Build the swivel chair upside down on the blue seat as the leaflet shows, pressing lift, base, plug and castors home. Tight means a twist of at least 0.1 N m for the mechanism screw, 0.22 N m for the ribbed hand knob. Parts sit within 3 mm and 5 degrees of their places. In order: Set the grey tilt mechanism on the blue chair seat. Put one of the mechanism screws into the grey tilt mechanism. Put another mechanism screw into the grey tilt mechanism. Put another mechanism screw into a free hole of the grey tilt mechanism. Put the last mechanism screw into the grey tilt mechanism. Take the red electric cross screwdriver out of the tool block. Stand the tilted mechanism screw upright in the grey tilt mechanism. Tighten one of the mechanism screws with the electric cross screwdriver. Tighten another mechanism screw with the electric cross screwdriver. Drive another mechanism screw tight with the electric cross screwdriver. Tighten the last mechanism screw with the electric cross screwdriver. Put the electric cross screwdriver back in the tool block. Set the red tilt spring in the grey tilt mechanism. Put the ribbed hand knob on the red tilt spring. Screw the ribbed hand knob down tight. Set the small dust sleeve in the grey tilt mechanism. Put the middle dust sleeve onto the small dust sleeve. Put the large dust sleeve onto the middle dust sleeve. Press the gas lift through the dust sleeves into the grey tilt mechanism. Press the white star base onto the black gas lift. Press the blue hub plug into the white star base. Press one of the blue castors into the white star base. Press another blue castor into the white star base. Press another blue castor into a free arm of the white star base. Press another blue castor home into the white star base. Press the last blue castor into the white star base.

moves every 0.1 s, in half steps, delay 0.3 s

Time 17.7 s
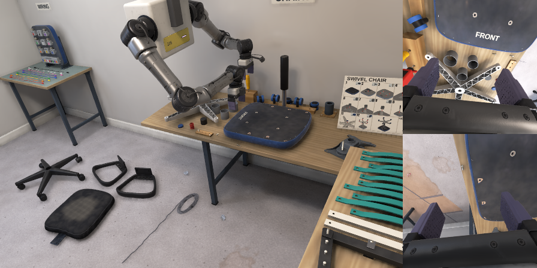C531 R522684624500600500556500583094e459643572 L544672692500600500444500417094e513632767

hold
B501500502
B503500507
B505500513
B508500520
B511500527
B514499534
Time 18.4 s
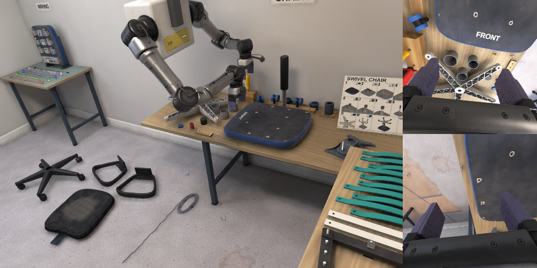C531 R524684625500600500554500584094e462643572 L545672694500600500446500416094e512632768

B517499540
B520499545
B523497551
B526495557
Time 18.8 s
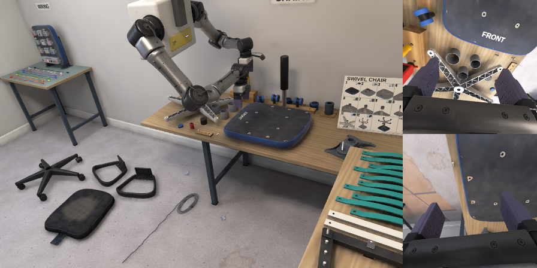C531 R532684630500600500545500589094e476643572 L546672701500600500455500411094e506632772

B529494561
B531493565
B533490569
B535487573
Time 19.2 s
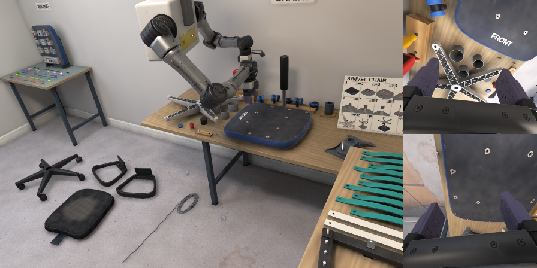C531 R545684640500600500530500595094e499643572 L547672711500600500470500404094e495632775

B537485576
B538482579
B538478581
B538475582
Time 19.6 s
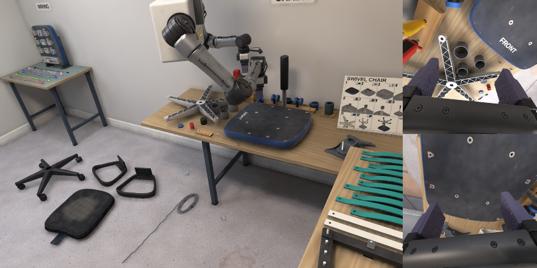C531 R559685652500600500508500600094e530643576 L545672722500600500492500400094e481632773

B537473583
B535470583
B533468583
B531467583
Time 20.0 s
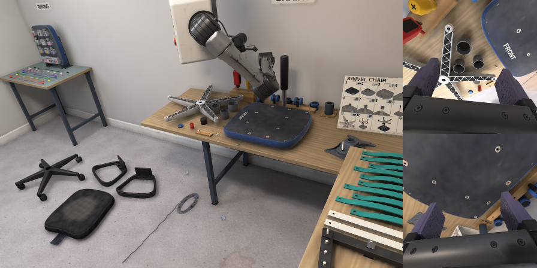C531 R571684664500600500483500598094e561643583 L539672729500600500518500402094e464632761

B527466581
B524465579
B521466576
B518466574
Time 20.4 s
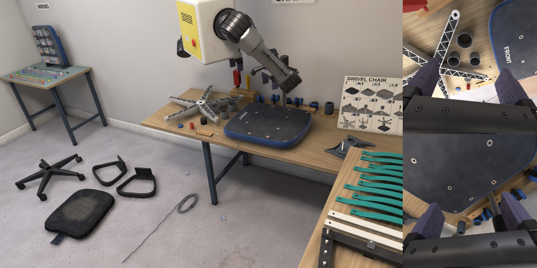C531 R577684676500600500456500590094e587643594 L528672729500600500545500410094e449632742

B515468570
B512469567
B509472563
B507475557
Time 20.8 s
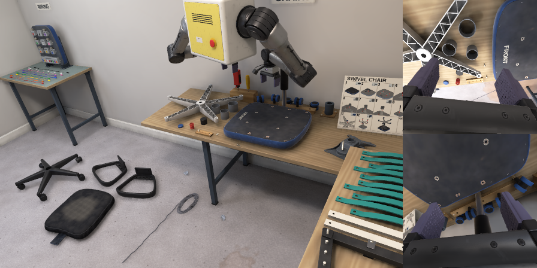C531 R576684682500600500437500577094e605643605 L517672723500600500563500423094e437632718

B505477552
B504479546
B502482541
B501486535
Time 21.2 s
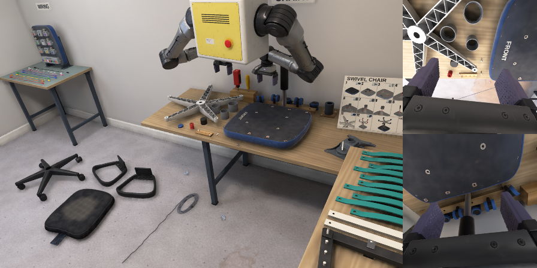C531 R573684685500600500426500567094e615643616 L508672717500600500575500433094e429632696

B501489529
B501491522
B500494515
B500497509
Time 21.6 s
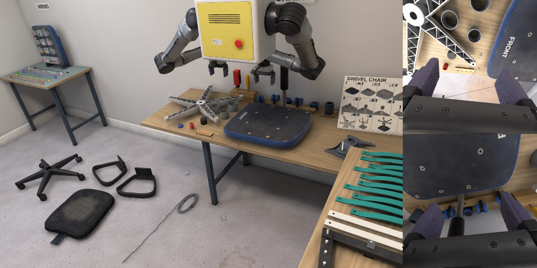C531 R569684687500600500419500558094e619643622 L501672710500600500581500442094e425632681

hold
hold
hold
hold
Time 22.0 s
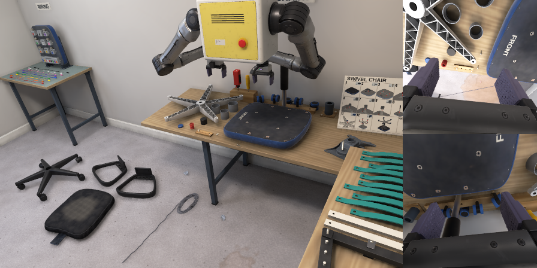C531 R568684687500600500417500555094e620643624 L499672709500600500583500445094e424632677

hold
hold
R520502487501488509500
R546504471499472519500
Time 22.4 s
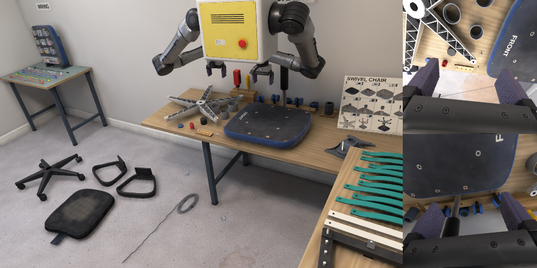C531 R568684687500600500417500556094e620643624 L500672709500600500583500445094e424632677

R570508455500460526500
R581512448503452531500
R584518441504448532500
R585522439507448531500
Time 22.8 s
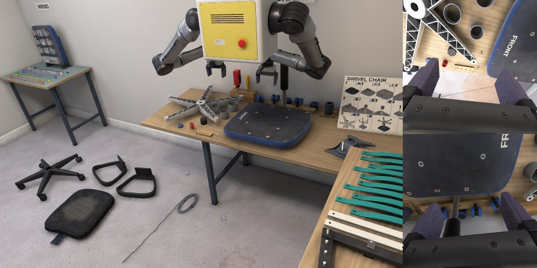C531 R577685681488599499409489539094e630642616 L500672709500600500583500445094e424632677

R585524437510448530500
R585526433513446527500
R587530429518446525500
R586532425522448522500
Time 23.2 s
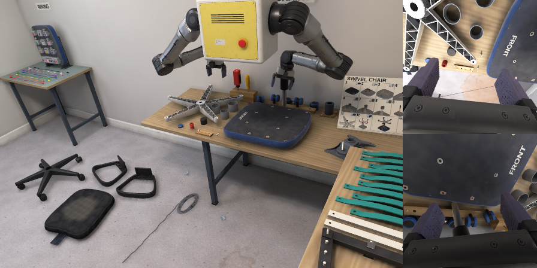C531 R595690668466594495406466501094e646637597 L500672709500600500583500445094e424632677

R585532422523450518500
R581532421526452515500
R579530420529452509500
R579532415531452504500
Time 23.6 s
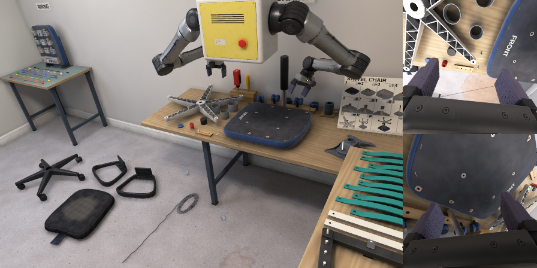C531 R617697649452587493423454455094e655631579 L500672709500600500583500445094e424632677

R577532415534452501500
R576532412536452497500
R574534413534452490500e512460438
R568534415535450484500
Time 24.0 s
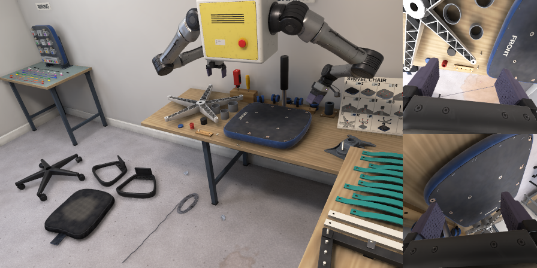C531 R632703633451587496444465425094e659624563 L500672709500600500583500445094e424632677

R562534419533450481500
R559534422530450478500
R555532427525450475500
R549532431520450471500
